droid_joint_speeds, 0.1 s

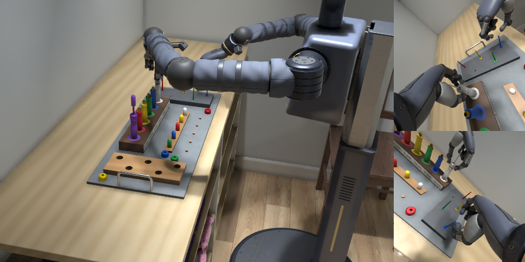R joints 62 64 -73 125 -134 56 -134, 503 -193 102, 12 5 -99, 92 38 12, 12, tips 18 28 106, 17 67 108, 6 43 74, -10 40 66, -22 39 59. L joints 86 18 -86 69 95 -55 -21, 633 -18 140, 3 2 -100, -38 93 1, 22, tips 15 -28 124, 24 -67 126, 5 -65 125, -10 -43 56, -22 -42 51. Torso joints 676. Base. Camera -102 1437 854, 32 -81 -50, -92 -39 5

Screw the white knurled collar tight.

[0.01, -0.01, 0.00, 0.01, 0.00, 0.03, 0.01, 0.87, 0.000, 0.000, 0.000, 0.000, 0.000, 0.000, 0.000, 0.000, 0.000, 0.000, 0.000, 0.000, 0.000, 0.000, 0.000, 0.12, 0.06, -0.22, 0.58, -1.35, -0.01, 2.55, 0.76, 0.000, 0.000, 0.000, 0.000, 0.000, 0.000, 0.000, 0.000, 0.000, 0.000, 0.000, 0.000, 0.000, 0.000, 0.000, -0.004, 0.000, 0.000, 0.00]
